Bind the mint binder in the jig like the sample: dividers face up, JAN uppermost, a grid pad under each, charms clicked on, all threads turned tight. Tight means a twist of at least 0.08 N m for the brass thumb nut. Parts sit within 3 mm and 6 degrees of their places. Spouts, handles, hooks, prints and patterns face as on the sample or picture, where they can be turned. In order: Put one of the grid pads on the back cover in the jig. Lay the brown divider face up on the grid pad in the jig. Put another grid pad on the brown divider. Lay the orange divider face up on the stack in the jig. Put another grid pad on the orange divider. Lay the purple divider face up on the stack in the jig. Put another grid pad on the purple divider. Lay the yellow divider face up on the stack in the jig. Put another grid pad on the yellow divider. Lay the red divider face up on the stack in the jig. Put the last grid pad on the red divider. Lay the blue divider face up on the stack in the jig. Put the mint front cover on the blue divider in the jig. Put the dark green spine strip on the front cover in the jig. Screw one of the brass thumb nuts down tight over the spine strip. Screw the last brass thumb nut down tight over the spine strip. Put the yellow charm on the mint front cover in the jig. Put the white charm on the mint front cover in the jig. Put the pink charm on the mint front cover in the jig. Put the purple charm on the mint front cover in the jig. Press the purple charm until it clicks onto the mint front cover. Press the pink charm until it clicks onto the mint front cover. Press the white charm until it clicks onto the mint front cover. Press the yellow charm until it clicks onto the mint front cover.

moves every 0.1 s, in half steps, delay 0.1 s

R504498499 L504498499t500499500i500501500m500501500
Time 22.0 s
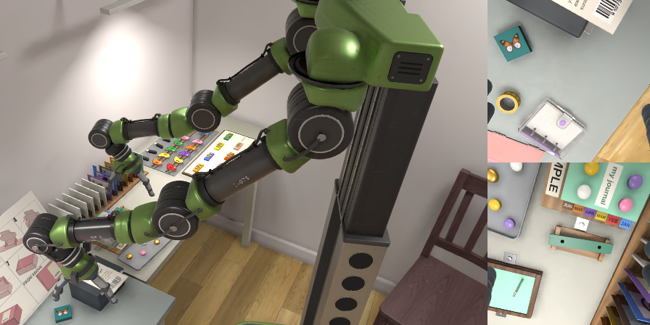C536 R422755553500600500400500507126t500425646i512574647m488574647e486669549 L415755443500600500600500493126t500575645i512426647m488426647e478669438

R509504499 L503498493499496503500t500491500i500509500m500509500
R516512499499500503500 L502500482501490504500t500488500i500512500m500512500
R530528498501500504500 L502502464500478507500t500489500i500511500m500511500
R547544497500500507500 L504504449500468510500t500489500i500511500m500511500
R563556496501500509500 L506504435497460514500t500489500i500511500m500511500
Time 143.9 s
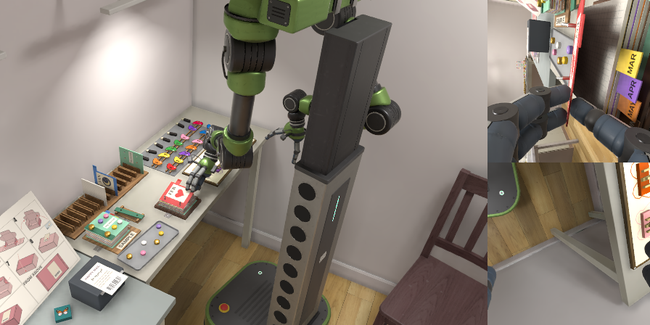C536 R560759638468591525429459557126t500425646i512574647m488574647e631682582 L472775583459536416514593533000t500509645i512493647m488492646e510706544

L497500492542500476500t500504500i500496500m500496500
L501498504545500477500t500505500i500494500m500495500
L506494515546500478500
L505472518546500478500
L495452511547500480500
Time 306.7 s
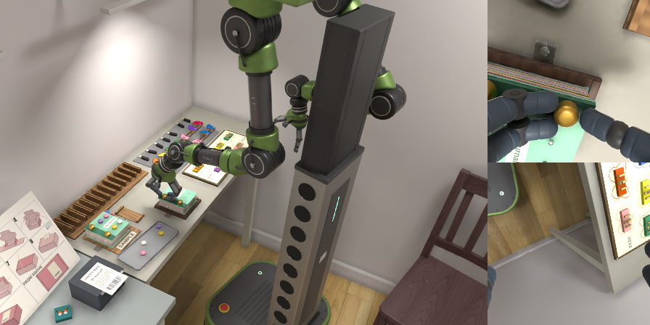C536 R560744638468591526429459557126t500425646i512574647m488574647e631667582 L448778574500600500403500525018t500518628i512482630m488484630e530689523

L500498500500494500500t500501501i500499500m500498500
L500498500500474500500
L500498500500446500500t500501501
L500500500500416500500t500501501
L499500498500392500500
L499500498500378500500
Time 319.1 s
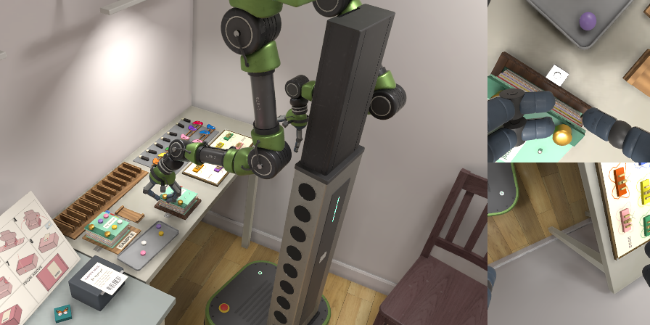C536 R560744638468591526429459557126t500425646i512574647m488574647e631667582 L449774563500600501401500489021t500519629i512481631m488482630e534688521

L504516446498450501500t500500501
L504516446500450500500
L504516446500448500500
L505518448499448498500
L505518448499448498500
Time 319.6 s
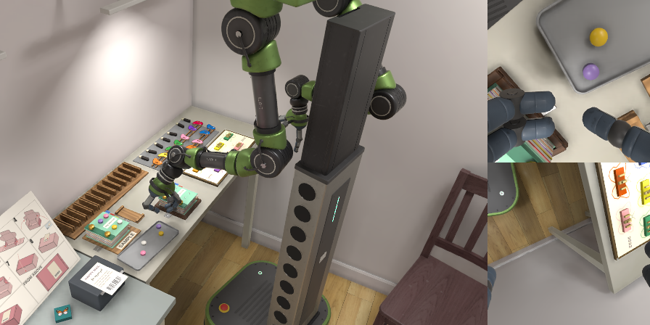C536 R560744638468591526429459557126t500425646i512574647m488574647e631667582 L450778551500600501413500451021t500520630i512481631m488482630e536688523

L504518449497450499500
L504516449498452501500
L504516453498456501500
L503516459500462500500
L502524472500472500500
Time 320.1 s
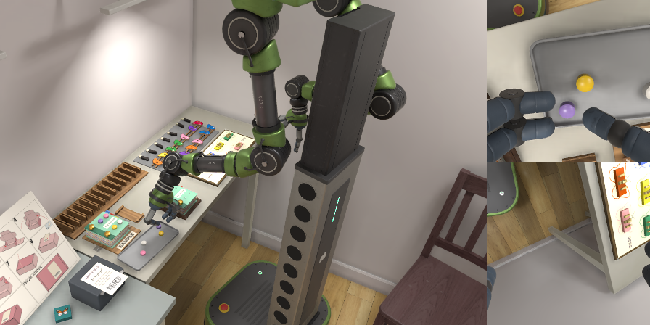C536 R560744638468591526429459557126t500425646i512574647m488574647e631667582 L451781541500600500432500427021t500519630i512481631m488482630e535688526

L500526483500474500500
L500520490500462500500
L499510496500442500500
L499504498499414498500
L498500501499392498500
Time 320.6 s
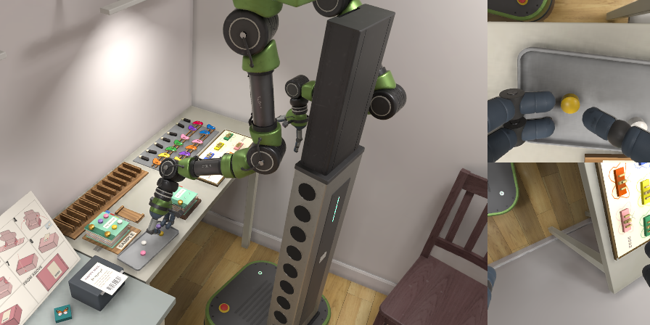C536 R560744638468591526429459557126t500425646i512574647m488574647e631667582 L451786537499600501454500411021t500519630i512481631m488482630e531689529

L498500501499378498500
L500498500499372498500
L500498500499370498500
L500498500499370498500
L502500499501370497500
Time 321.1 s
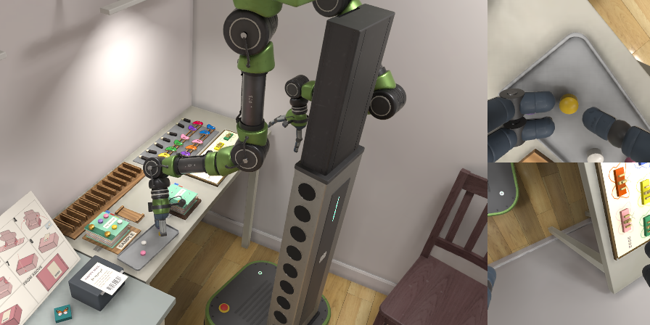C536 R560744638468591526429459557126t500425646i512574647m488574647e631667582 L451786537499600500535501406021t500519630i512481631m488482630e519691533

L502500499501370497500
L501498497502370499500
L499498498499374498500
L502498499499390498500
L502498499501416497500
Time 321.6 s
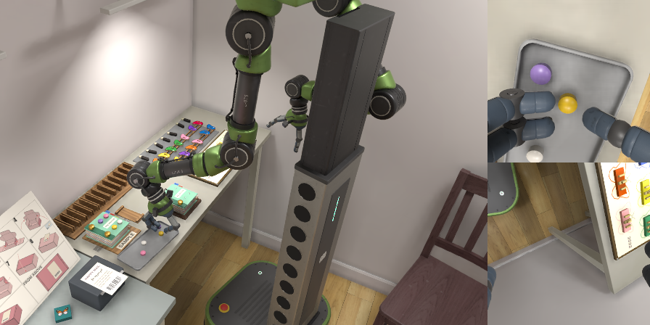C536 R560744638468591526429459557126t500425646i512574647m488574647e631667582 L451786537499600500596501471021t500519630i512481631m488482630e511691535

L502498499502448499500
hold
hold
hold
hold
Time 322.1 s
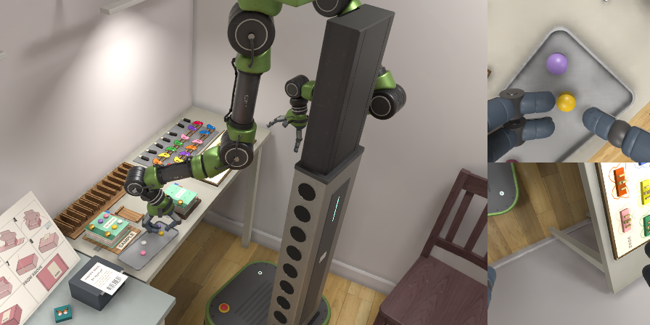C536 R560744638468591526429459557126t500425646i512574647m488574647e631667582 L451786537500600500600500509021t500519630i512481631m488482630e510691535

L498510501
L498520501
L498528501
L501526502
L501518502
